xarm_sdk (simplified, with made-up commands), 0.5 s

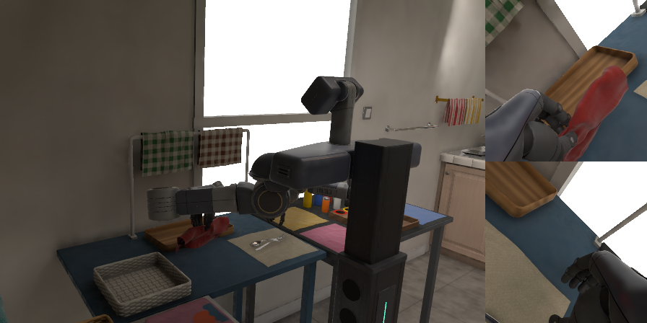R 567 -255 52, 2 0 -100, 98 18 2, 48, tips 15 16 124, 21 78 126, 4 78 125, -13 78 121, -27 80 109. L 541 137 113, 15 -3 -99, -98 15 -16, 0, tips 19 -44 122, 23 -60 126, 4 -56 125, -13 -55 121, -28 -53 109. Base. Camera -689 894 706, 78 -59 -22, -59 -80 4
right.set_servo_cartesian([566.6, -254.7, 52.4, 179.0, 0.1, 100.6])
right.set_gripper_position(421)
right.move_thumb(15.1, 15.7, 124.2)
right.move_index(21.1, 78.3, 125.5)
right.move_middle(3.7, 78.2, 125.5)
right.move_ring(-12.7, 78.3, 121.3)
right.move_little(-27.5, 80.2, 109.1)
left.set_servo_cartesian([540.8, 137.3, 113.5, -171.0, -0.3, -98.9])
left.set_gripper_position(0)
left.move_thumb(18.9, -44.1, 122.1)
left.move_index(22.7, -59.8, 126.1)
left.move_middle(4.1, -56.4, 125.2)
left.move_ring(-12.5, -54.7, 120.6)
left.move_little(-27.9, -53.2, 109.5)
base.move(0.0, 0.0, 0.0)

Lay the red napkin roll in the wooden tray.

right.set_servo_cartesian([566.4, -254.7, 52.4, 179.0, 0.1, 100.6])
right.set_gripper_position(425)
right.move_thumb(15.4, 15.9, 124.2)
right.move_index(21.0, 77.7, 125.6)
right.move_middle(3.8, 78.3, 125.5)
right.move_ring(-12.7, 78.5, 121.3)
right.move_little(-27.3, 79.6, 109.0)
left.set_servo_cartesian([592.3, 126.2, 123.2, -167.9, -0.6, -101.2])
left.move_thumb(18.1, -64.0, 112.7)
left.move_index(20.4, -41.6, 118.9)
left.move_middle(4.5, -49.7, 121.8)
left.move_ring(-12.1, -53.9, 120.3)
left.move_little(-27.7, -53.7, 109.4)
